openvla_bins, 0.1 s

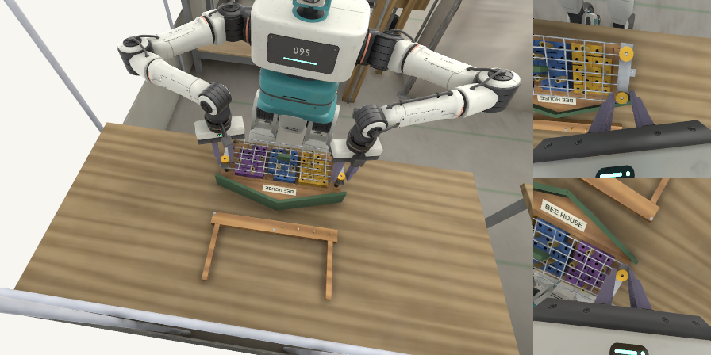R -133 -61 912, -4 50 87, -98 15 -13, 26. L 235 -5 901, -4 50 87, 99 -7 8, 35. Base. Camera 878, 4 -50 -87

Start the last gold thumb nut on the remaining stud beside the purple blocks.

128 129 129 128 128 128 1 128 128 128 130 106 90 69 128 128 128
